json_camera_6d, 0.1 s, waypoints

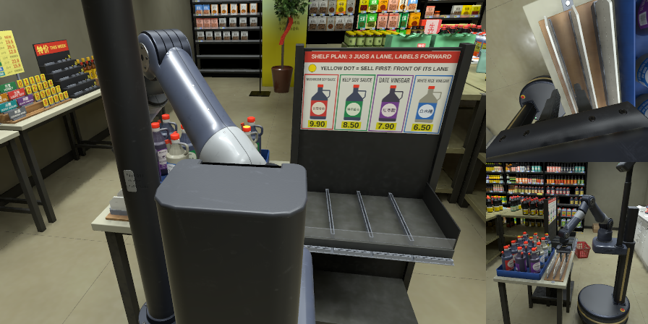R -320 98 1041, 3 90 44, 17 -44 88, 30. Base. Camera 642, -2 -90 -44
{"arm": {"position": [-0.320, 0.098, 1.041], "rotation": [-0.984, -0.052, 0.168, 0.173, -0.437, 0.883], "gripper": 0.030}, "base": [0.000, 0.000, 0.000]}

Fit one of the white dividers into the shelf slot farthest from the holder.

{"arm": {"position": [-0.322, 0.119, 1.053], "rotation": [-0.984, -0.052, 0.168, 0.173, -0.437, 0.883], "gripper": 0.030}, "base": [0.000, 0.000, 0.000]}
